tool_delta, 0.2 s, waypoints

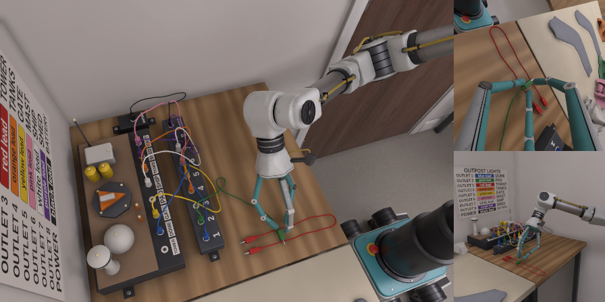R 171 765 248, 22 77 -60, -68 -32 -66, 20, tips 0 -17 199, 14 8 200, -15 8 199. Base. Camera 802, 4 86 51, 100 -5 0

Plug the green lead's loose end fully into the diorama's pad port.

R498501501500500500501t500501500i500500500m500500500 B500500500
